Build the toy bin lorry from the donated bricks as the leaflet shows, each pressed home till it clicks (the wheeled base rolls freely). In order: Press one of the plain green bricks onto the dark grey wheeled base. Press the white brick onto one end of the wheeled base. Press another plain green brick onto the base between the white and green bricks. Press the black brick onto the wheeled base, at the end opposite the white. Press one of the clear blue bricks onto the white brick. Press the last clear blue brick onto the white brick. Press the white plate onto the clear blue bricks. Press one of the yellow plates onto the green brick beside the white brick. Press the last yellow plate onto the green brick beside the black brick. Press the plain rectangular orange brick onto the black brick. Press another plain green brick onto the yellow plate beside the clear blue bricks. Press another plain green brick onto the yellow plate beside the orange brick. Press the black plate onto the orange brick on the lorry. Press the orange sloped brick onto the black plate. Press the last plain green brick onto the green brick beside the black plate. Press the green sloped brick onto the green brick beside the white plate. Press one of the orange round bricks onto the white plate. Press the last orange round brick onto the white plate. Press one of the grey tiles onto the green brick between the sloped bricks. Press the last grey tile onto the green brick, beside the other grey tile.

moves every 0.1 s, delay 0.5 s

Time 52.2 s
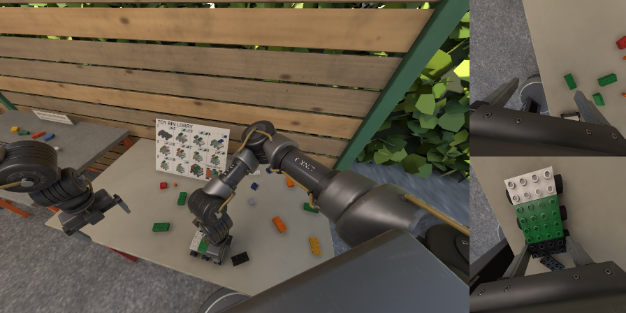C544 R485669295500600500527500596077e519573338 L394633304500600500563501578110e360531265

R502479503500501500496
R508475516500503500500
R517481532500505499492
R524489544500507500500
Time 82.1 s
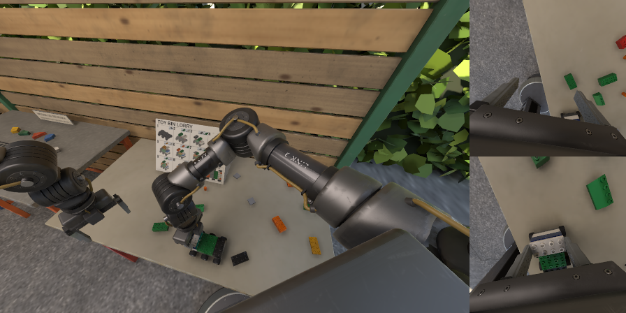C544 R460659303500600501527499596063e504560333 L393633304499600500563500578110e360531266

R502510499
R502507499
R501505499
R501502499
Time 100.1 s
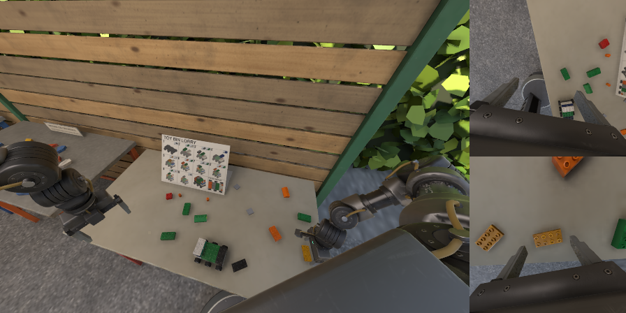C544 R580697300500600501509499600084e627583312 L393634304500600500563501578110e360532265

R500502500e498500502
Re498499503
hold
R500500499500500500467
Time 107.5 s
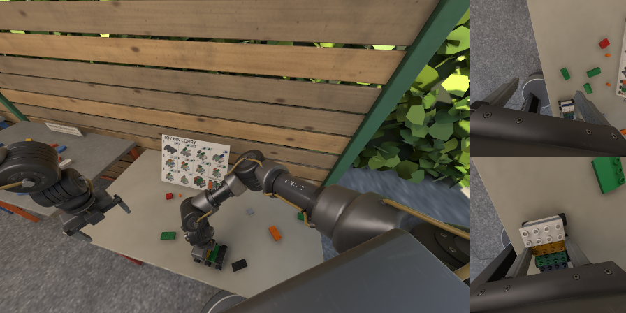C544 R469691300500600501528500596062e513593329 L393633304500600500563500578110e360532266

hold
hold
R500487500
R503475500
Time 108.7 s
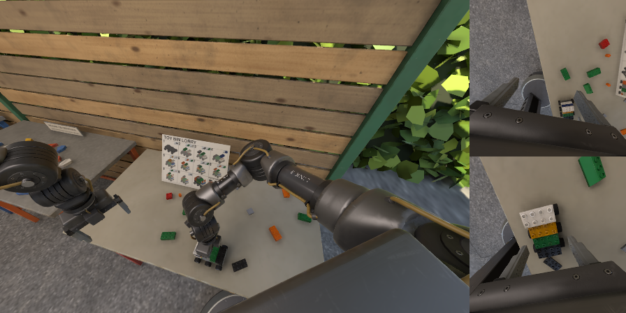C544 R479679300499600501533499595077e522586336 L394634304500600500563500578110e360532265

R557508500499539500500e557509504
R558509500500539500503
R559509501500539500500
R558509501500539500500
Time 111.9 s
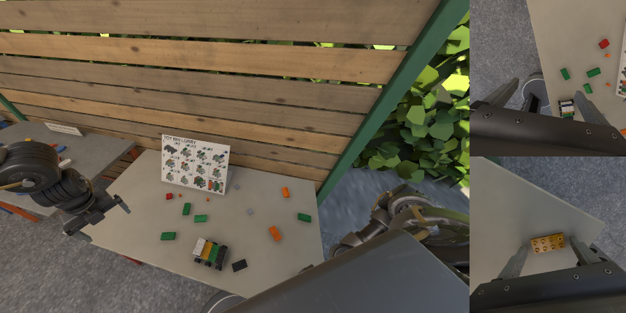C544 R570703268500600500540500408083e622604303 L394634304500600500563501578110e360532265

hold
hold
hold
hold
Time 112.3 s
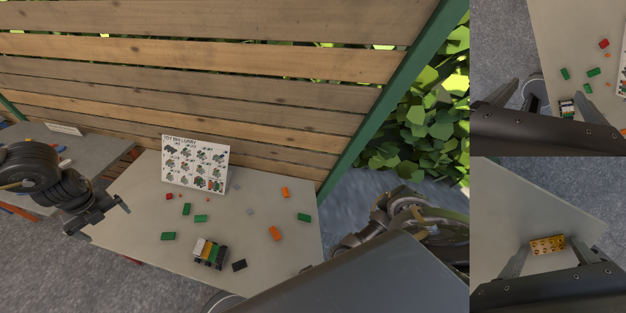C544 R570704268500600500540500408083e622604303 L393634304500600500563501578110e360532265

hold
hold
hold
R500487500
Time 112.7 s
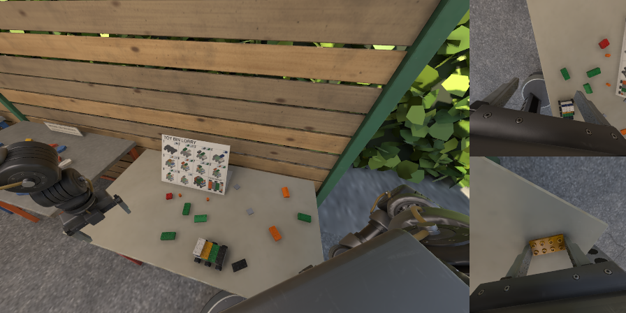C544 R570704268500600500540500408062e622604303 L393634304500600500563501578110e360532265

R500474501499498500500
R497460509499490500500
R494457520500479500500e487477535
R492464537500472500500e475474546
R490476551500469499500e471472547
R489487558500468499500e475472537
R487493561500467499500
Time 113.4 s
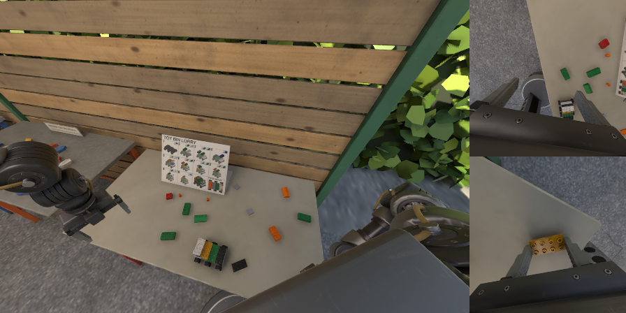C544 R569697268500600500542500409062e623602304 L393634304500600500563501578110e360532265

R484496559500467499500
R480496557501468500500
R471495552501468500500
R461495545501468500500e460490528
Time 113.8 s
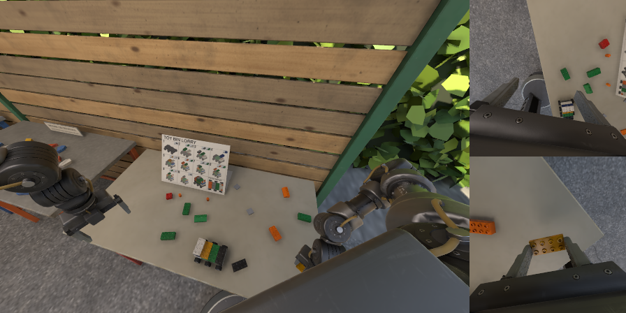C544 R566685283499600500572500431062e617592318 L394634304500600500563501578110e360532265

R450495531500468500500
R444496517500468499500
R441496502500468500500
R440496492501468500500
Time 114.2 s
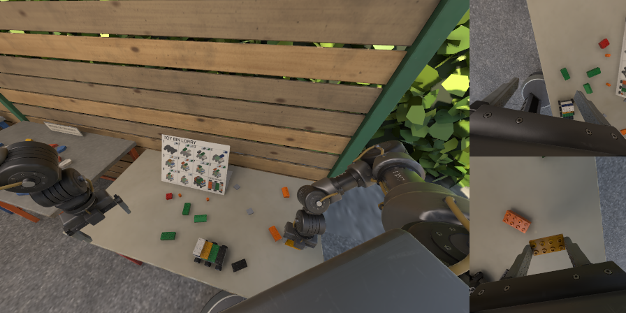C544 R557683308500600500596500473062e607582330 L393634304499600500563501578110e360532265

R442497484500469500500
R442497481500468500500e426504507
R442497480500468500500e428502502
R442497480500468500500e430501497
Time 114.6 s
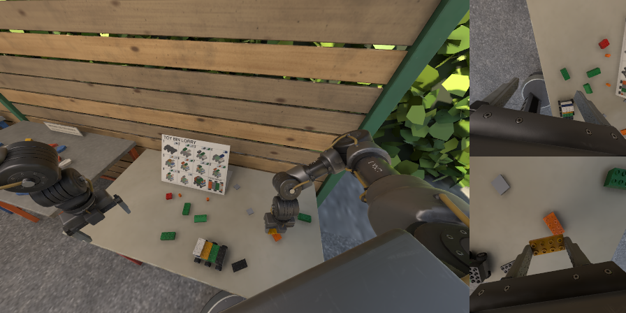C544 R537681317500600500599500517062e585581341 L394634304500600500563501578110e360532265

R442498480500468501500e432501491
R443498480500469500500
R446498481500470500500
R450499482500473500500
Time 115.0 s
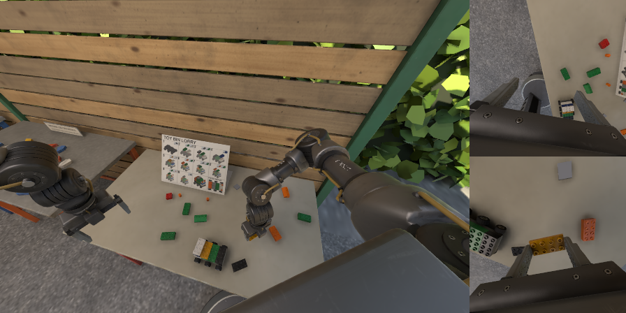C544 R514680310500600500582499557062e556584344 L393634304500600500563501578110e360532265

R459503485500477501500
R468505488500483501500
R479506492500490501500
R487506496500496500500
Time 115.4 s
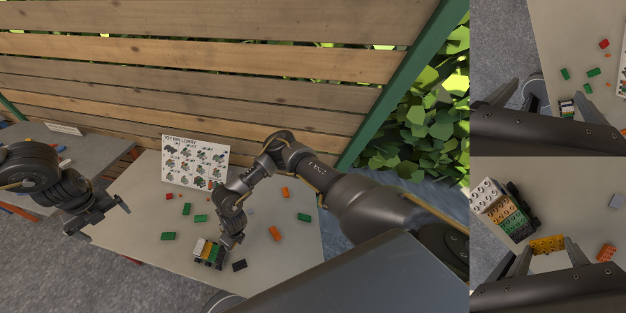C544 R492679303501600500551499586062e531583340 L394634304500600500563501578110e360532265

R495504498
R498502500500500500500
R500500500
hold
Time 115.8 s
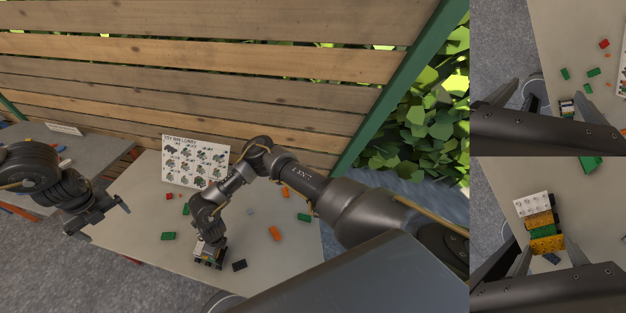C544 R479680298500600500529500596062e520584336 L394634304500600500563500578110e360532265

hold
hold
hold
hold
R501507500
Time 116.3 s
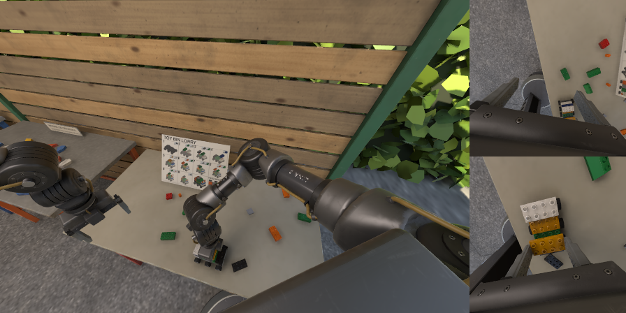C544 R477682298500600500527500596062e517585334 L394634304500600500563501578110e360532265

R502514500
R502518500
R500517500
R499513501
R498510500
R498505500
R499503499
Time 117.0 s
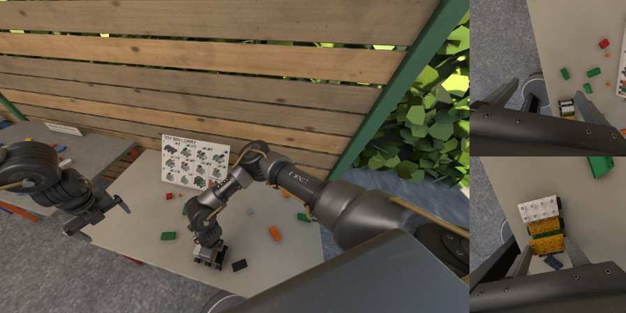C544 R477686298500600500527500596062e517588333 L394634304500600500563501578110e360532265

R500504499
R500507499
R501510499
R501512500
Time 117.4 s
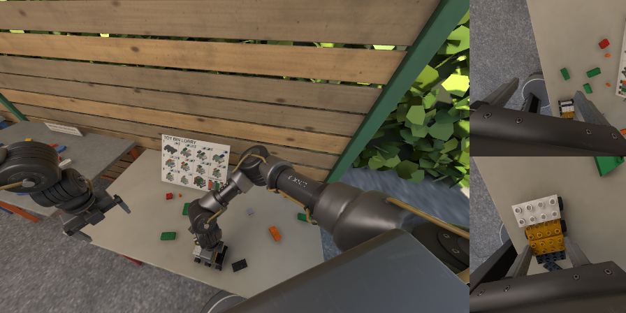C544 R477690298500600500527500596062e517591332 L393634304500600500563501578110e360532265

hold
hold
hold
hold
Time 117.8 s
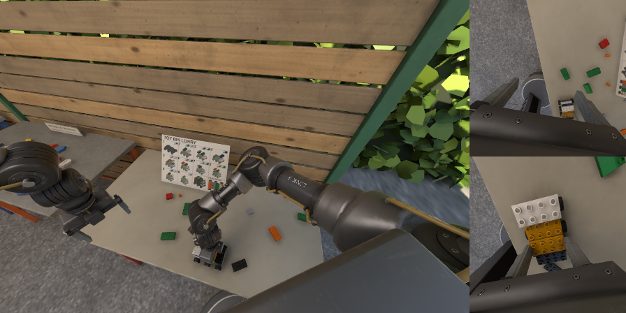C544 R476691298500600501527499596062e517591332 L393634304500600500563500578110e360532266

hold
hold
hold
hold
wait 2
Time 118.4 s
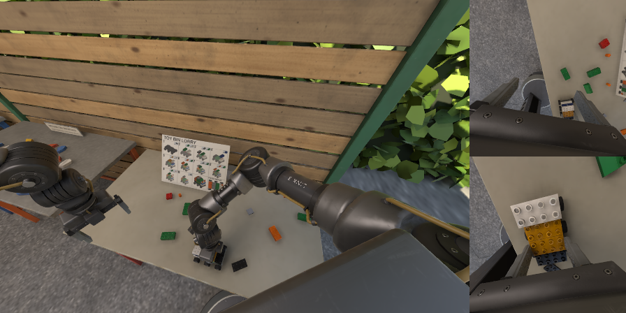C544 R476691298499600501527500596062e517592332 L393634304500600500563500578110e360532266

hold
hold
R502505499
R502501499499500500515
R502500500
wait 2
R500500499
hold
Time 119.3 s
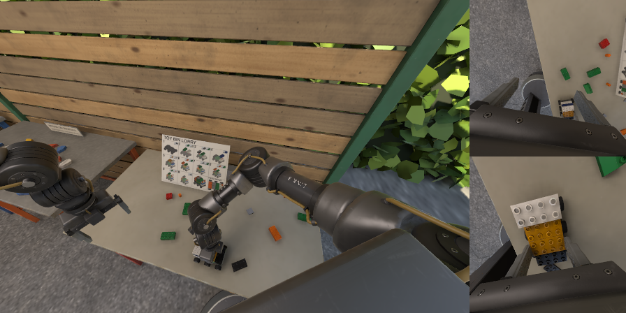C544 R476691298499600501527500596062e517592332 L393634304500600500563500578110e360532266

hold
hold
R500487500
R503475499
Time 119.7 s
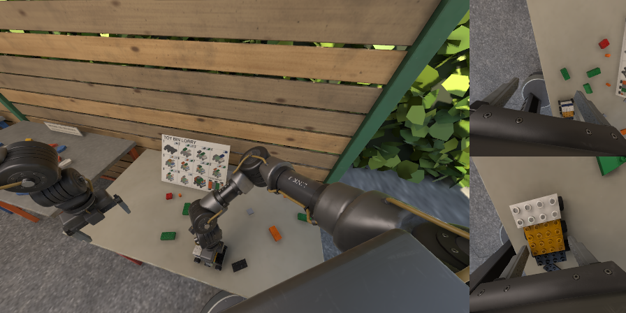C544 R477691298500600500527500596077e518592332 L393634304500600500563500578110e360532265

R517469498500496500500
R533474497500491499503
R549486499500487499500e528488517
R557498501500486500505e537495516
R560505507500486500500
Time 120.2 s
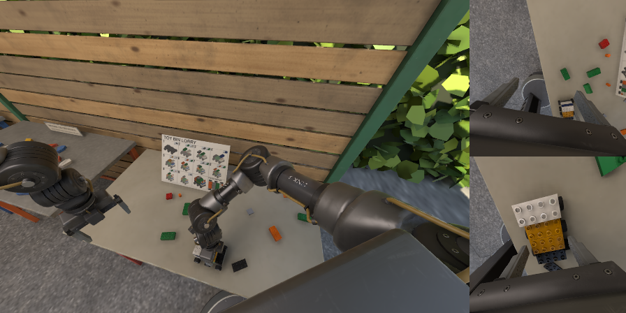C544 R476688298499600500527500596077e518591332 L394634304500600500563501578110e360532265

R560506513500485500500
R558506519500485500500
R557505523500485500503
R555504526500486500500e575495505
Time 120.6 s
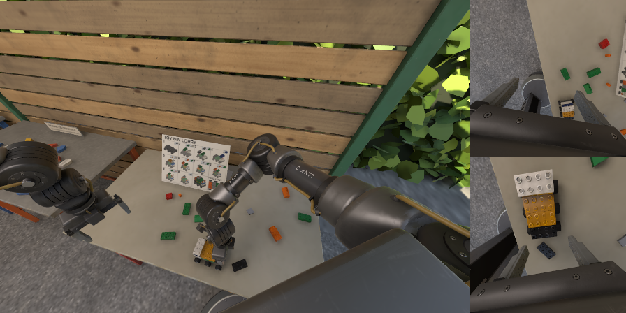C544 R490680297500600500515500599082e524584338 L394634304500600500563500578110e360532265

R555504528500485499500e580498498
R554506529500485499500e579497492
R554509529500485500500e572492488
R547517526500486500500e562499483
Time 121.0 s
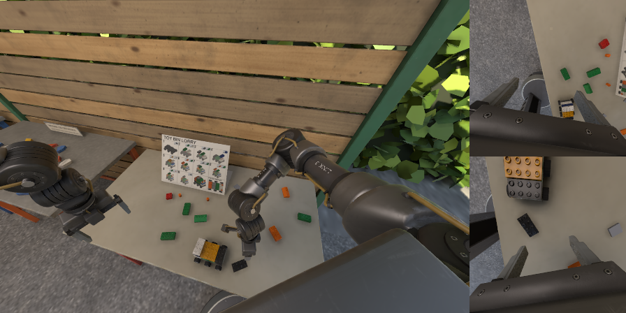C544 R513682302499600500495500600085e545584344 L394634304500600500563500578110e360532265

R538524522500487500500e549509480
R524525513500491500500
R512521507500495500500
R503512502
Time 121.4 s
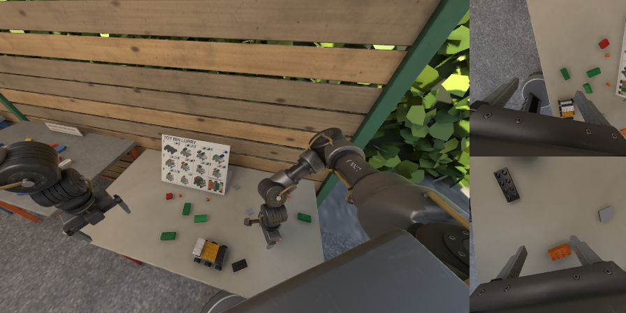C544 R534684313500600500476500597085e575582343 L393634304500600500563500578110e360532265

R500505500500499500500
hold
hold
hold
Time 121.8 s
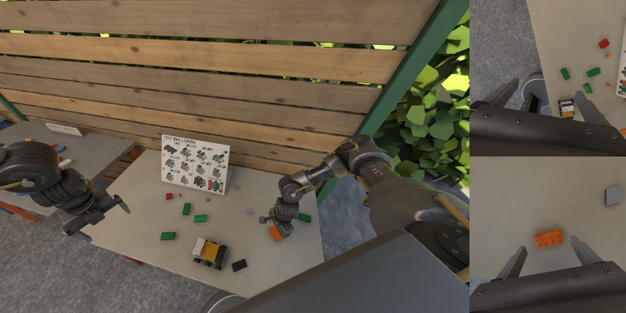C544 R548693320500600500462500592085e594584337 L393633304500600500563501578110e359532265

R500509500
R500518500500499500500
R500522500
R500518500
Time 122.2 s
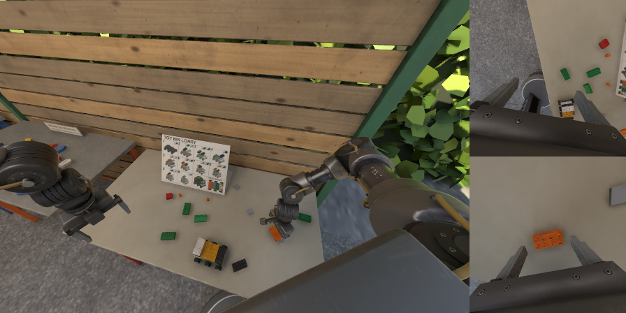C544 R548695321500600500460500592085e595586336 L394634304500600500563500578110e360532265

R500511500
hold
hold
R500499499500500500466
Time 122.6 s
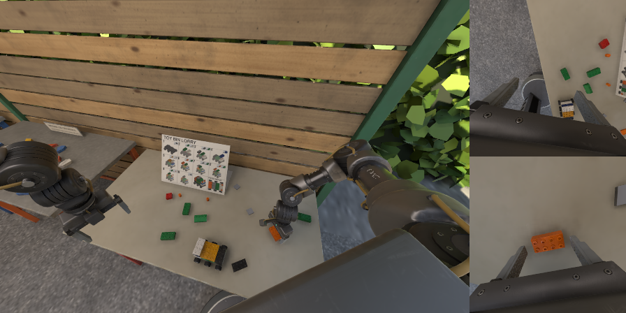C544 R548700321500600500460500591085e594589335 L394634304500600500563501578110e360532265

hold
R500500500
hold
hold
hold
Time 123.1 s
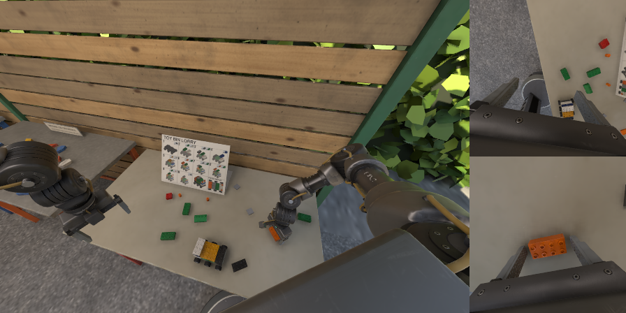C544 R548703321500600500459500591085e593591334 L393634304500600500563501578110e360532265

hold
hold
R500488500
R497476499500501500500
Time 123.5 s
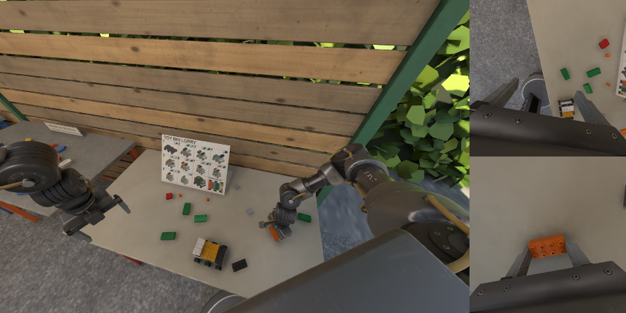C544 R548703321500600500459500591062e593591334 L393634304500600500563501578110e360532265

R485468495501505500500
R471468488500510500500
R457474483500514500500
R450481480500516499500e444503516
R446486479500517499500e435506513
R446488479500517500500e434505509
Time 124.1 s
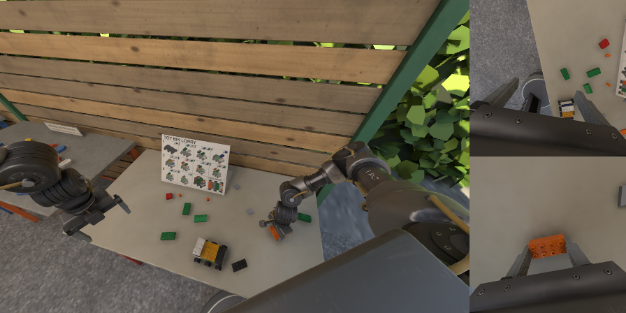C544 R548699321500600500460500592062e594588335 L393634304500600500563501578110e360532265

R447489478500517500500
R447488478500517500500
R447488478500517500500
R447488478500517500500e435495494
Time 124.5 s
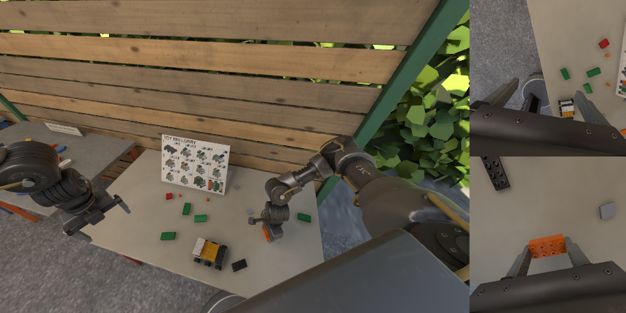C544 R531688314500600500478500598062e574588342 L393634304500600500563501578110e360532265

R450490480500516500500e437489492
R455493482500514500500e446490490
R464497485500511500500
R472500488500509500500
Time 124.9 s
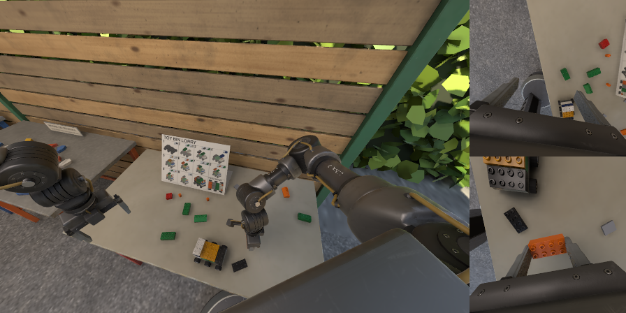C544 R510683306500600500501500600062e549589342 L393634304500600500563501578110e360532265

R481503492
R488504495500502501500
R494503498
hold
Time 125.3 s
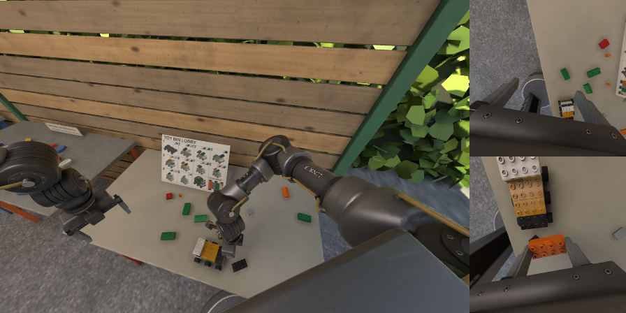C544 R493680299500600500519500598062e531587339 L394634304500600500563501578110e360532265

hold
R501500500
hold
hold
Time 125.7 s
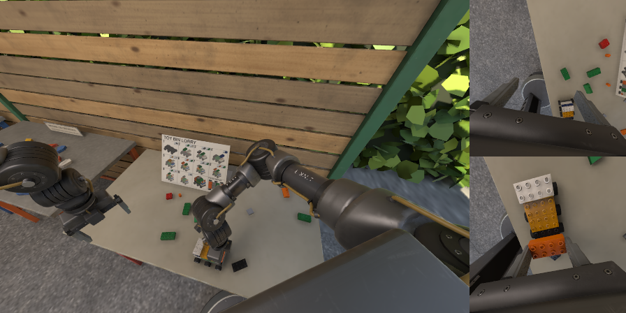C544 R484681295500600500527500596062e523588336 L394634304500600500563501578110e360532265

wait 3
R501507501
R502514501
R502518501
R501517501500500500500
R499513500
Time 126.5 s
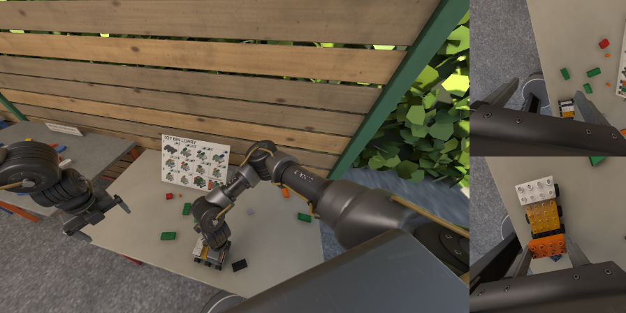C544 R484681295500600500527500596062e523588335 L394634304500600500563501578110e360532265

R498509500
R498505499
R499503499
R500504499
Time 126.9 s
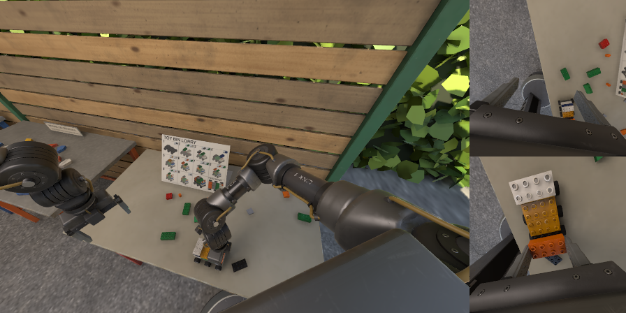C544 R484687296500600500527500596062e524592334 L393634304500600500563501578110e360532265

R500507499
R501510499
R501512499
R501511500
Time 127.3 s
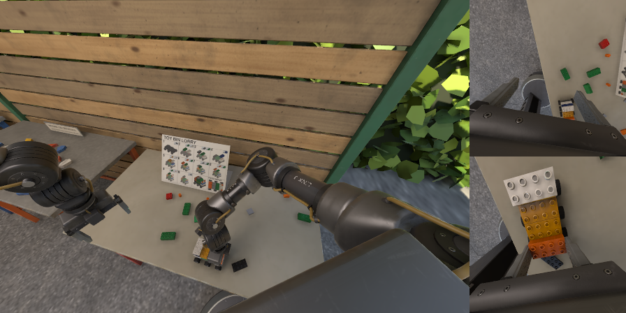C544 R484689296500600500527500596062e524594333 L394634304500600500563500578110e360532265

hold
hold
hold
hold
